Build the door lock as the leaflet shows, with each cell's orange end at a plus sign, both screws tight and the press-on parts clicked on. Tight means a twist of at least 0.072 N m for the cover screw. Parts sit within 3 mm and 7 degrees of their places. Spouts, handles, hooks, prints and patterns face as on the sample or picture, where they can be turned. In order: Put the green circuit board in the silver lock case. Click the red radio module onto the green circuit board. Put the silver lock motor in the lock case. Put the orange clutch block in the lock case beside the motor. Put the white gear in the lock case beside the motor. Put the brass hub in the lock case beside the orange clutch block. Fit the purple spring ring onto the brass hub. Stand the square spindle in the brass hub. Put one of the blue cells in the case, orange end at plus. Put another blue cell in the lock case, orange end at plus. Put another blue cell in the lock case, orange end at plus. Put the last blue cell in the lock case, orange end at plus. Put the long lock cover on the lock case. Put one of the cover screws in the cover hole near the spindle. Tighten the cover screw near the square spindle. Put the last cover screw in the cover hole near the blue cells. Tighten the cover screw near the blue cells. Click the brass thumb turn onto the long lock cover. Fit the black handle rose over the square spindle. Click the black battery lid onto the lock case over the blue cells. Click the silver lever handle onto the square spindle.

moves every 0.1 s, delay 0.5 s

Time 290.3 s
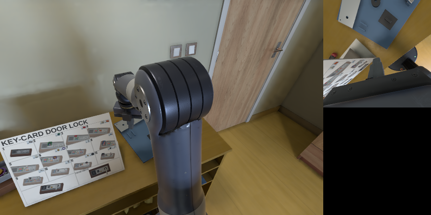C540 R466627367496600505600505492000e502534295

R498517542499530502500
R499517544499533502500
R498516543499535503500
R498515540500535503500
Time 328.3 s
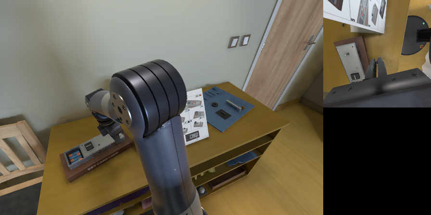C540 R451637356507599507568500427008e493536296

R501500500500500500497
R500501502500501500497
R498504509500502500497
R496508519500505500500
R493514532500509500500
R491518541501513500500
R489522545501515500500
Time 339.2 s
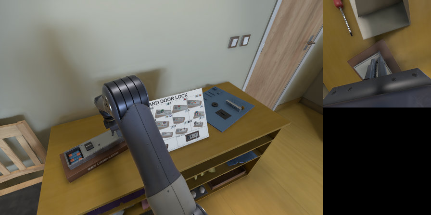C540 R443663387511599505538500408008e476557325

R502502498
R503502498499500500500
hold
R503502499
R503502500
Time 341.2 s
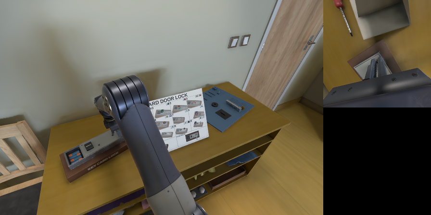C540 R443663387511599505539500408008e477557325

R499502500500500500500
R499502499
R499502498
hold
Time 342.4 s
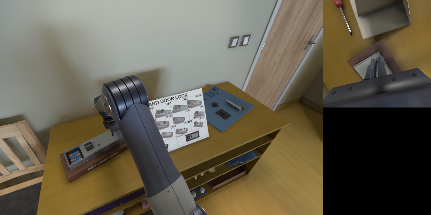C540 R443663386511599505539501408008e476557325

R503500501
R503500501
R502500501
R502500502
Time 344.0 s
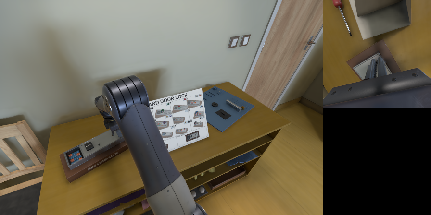C540 R444663386511599504539500408008e477558325

R501499500500500501497
R501499500500500500497
R500499500500500500497
R500500499500500500497
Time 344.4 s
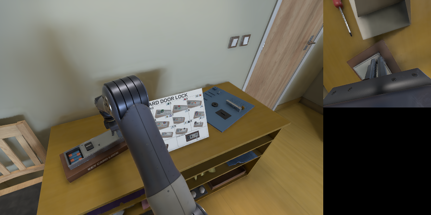C540 R444663386511599505539500408008e477557325

R501501499
R501503500500500500497
R501504500
R501503500
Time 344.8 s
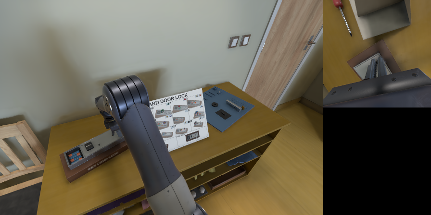C540 R444663386511599504539500408008e477557325

R500502500
hold
hold
R500501500501500500510
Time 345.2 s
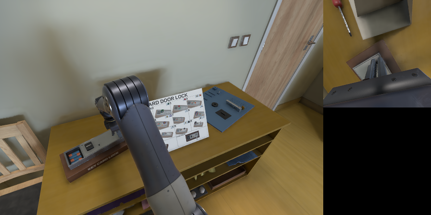C540 R444664386511599504539500408008e476558326

R500501500501500500507
hold
hold
hold
hold
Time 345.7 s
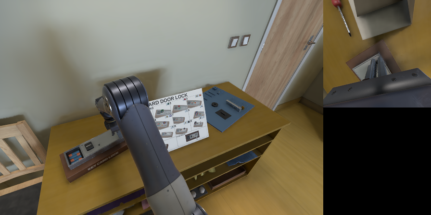C540 R444665387511599505538500408010e476558326

R501498500499495501500
R501496500498489501500
R501495500497479500500
R501497499496468500500
R501499499496461500500
R501499499496458501500
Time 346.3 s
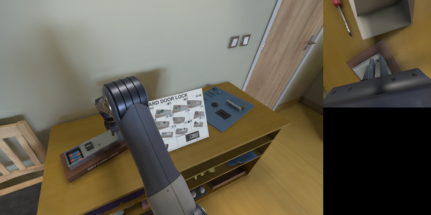C540 R444665387511599505539500408015e476558326

R501498500496457501500
R501498500496456501500
R500499500496456501500
R501499499497456501500
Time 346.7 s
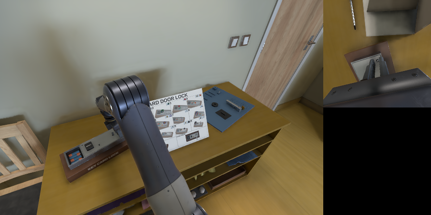C540 R444664387509599504565497424015e477558326

R501499499497456501500
R501499499497456502500
R501499500498457502500
R501499499498457502500
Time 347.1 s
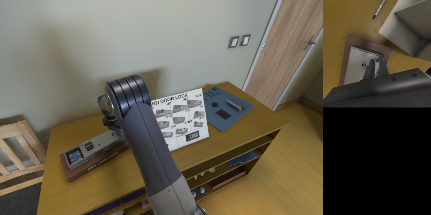C540 R444663387506600503598494480015e478557326

R501499499498462501500
R501499499499467501500
R501499499500476501500
R501499499500485501500
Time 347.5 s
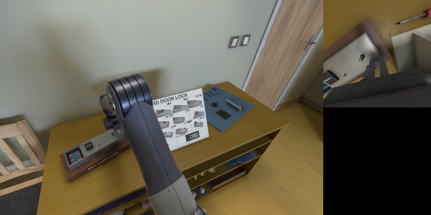C540 R444663387503600501589497545015e479557326

R501499500500493501500
R501499500500498500500
hold
hold
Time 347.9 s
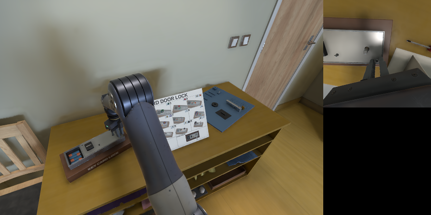C540 R444663386501600500550500586015e480557326

hold
hold
hold
hold
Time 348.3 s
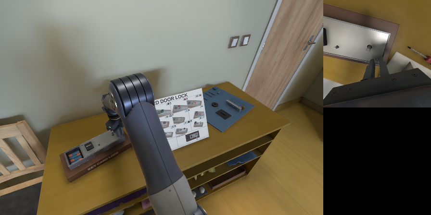C540 R444663387500600500537500593015e480556326

R501501499
R501502499
R501503500
R500503500
R500503500
R500502499
R501501499
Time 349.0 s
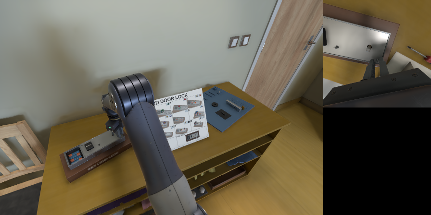C540 R444663386500600500538500593015e480557327

hold
hold
hold
R501500499500523500494
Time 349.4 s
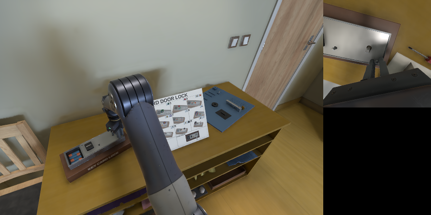C540 R444665387500600500538500593015e480557327

R501500499500546500500
R501500500500554500496
R501500500500554500497
R501500500500554500500
R500500499500554500500
R500500499500555500500
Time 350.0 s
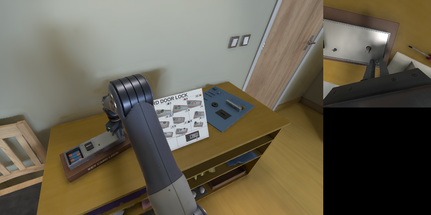C540 R444665386500600500558500581009e480557327

R500500499500555500500
R500500500500554500500
R500500500500554500500
R500500500500554500500
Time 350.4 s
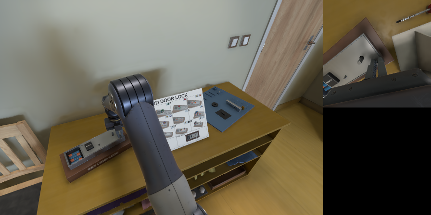C540 R444665387500600500599500514008e480557327

R499500500500554500500
R499500500501554500500
R499500500501555500500
R499500500500554500500
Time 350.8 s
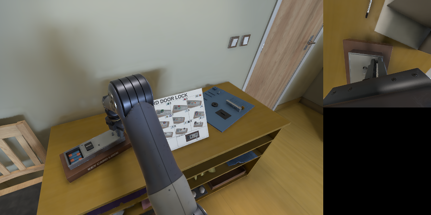C540 R444665387500600500577500436008e479557327

R499500500500550500500
R499500501501532500500
hold
R499500501500501501500
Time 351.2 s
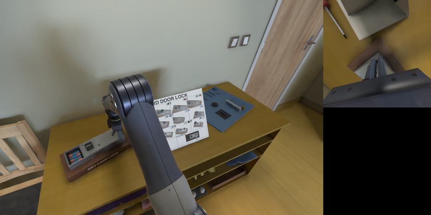C540 R444665386500600500516500401008e479557327

hold
hold
R499500501501479501504
R499500501501457501500
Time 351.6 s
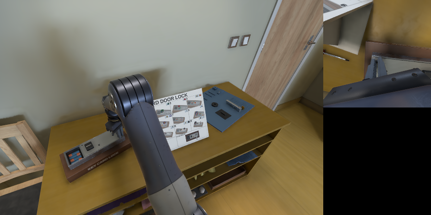C540 R444665386501600500449500414008e479557327

R499500501500449501500
R499500501500448501500
R499500500501448501500
R499500500501448501500
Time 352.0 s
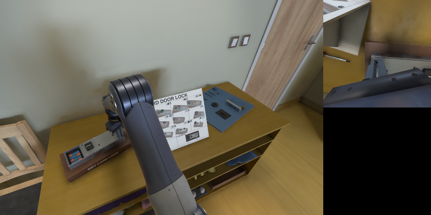C540 R444665386500600499452500412008e479557327

R500500500500448501500
R501500500500450500500
R501500500500450500500
R500500499500450500500
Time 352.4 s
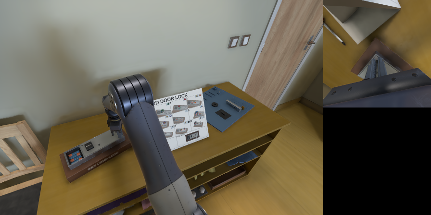C540 R444665386500600499515499401008e479558327

R501500499500449500500
R501500499499449500500
R501500499499449500500
R501500500500450501500
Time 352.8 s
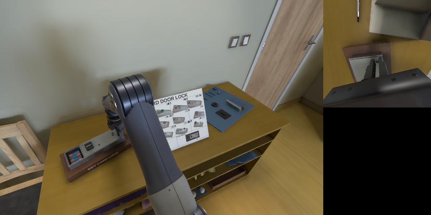C540 R444665387500600500580500440012e480557327

R501500499500449501500
R500500500500453500500
R500500500500471500500
R500500500500489500500
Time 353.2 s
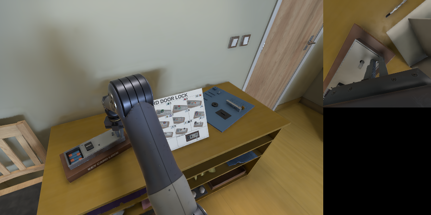C540 R444665387500600500599500512012e480557327

hold
hold
R500500500501522500496
R500500500501543500500
